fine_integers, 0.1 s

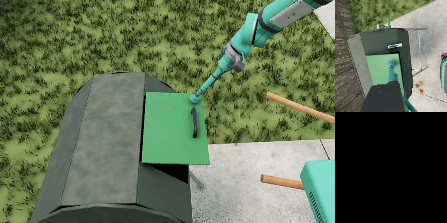R 458 480 477, 0 58 -82, 0 -82 -58, 40. Camera -301 526 1193, 70 4 -71, -1 -100 -6
45767,48003,47738,-25261,2,13,4000

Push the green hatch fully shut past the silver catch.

45774,48735,43290,-24615,2,15,4000
